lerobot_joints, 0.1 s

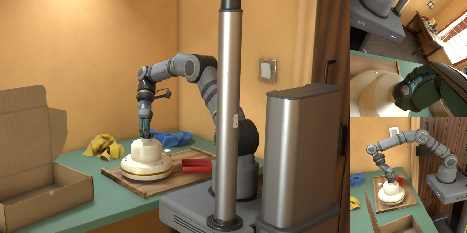R joints 15 43 13 65 17 99 -137, 485 8 159, 1 1 -100, -67 74 0, 28, tips 13 18 105, 19 60 105, 5 58 105. Torso joints 559. Base. Camera -790 904 617, 75 -61 -25, -63 -78 0
{"j1.pos": 14.7, "j2.pos": 43.2, "j3.pos": 12.6, "j4.pos": 65.2, "j5.pos": 17.1, "j6.pos": 99.2, "j7.pos": -136.8, "grip.pos": 35, "thumb_x.pos": 12.9, "thumb_y.pos": 18.4, "thumb_z.pos": 104.5, "index_x.pos": 19.5, "index_y.pos": 59.8, "index_z.pos": 105.3, "middle_x.pos": 4.9, "middle_y.pos": 58.5, "middle_z.pos": 105.2, "t1.pos": 559.4, "forward.pos": 0.0, "left.pos": 0.0, "turn_left.pos": 0.0}

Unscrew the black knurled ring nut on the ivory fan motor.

{"j1.pos": 12.2, "j2.pos": 46.8, "j3.pos": 13.8, "j4.pos": 59.3, "j5.pos": 10.3, "j6.pos": 105.9, "j7.pos": -145.4, "grip.pos": 17, "thumb_x.pos": 13.3, "thumb_y.pos": 24.4, "thumb_z.pos": 103.5, "index_x.pos": 19.5, "index_y.pos": 57.3, "index_z.pos": 104.8, "middle_x.pos": 4.9, "middle_y.pos": 56.5, "middle_z.pos": 104.7, "t1.pos": 559.4, "forward.pos": 0.2, "left.pos": -0.1, "turn_left.pos": 0.0}
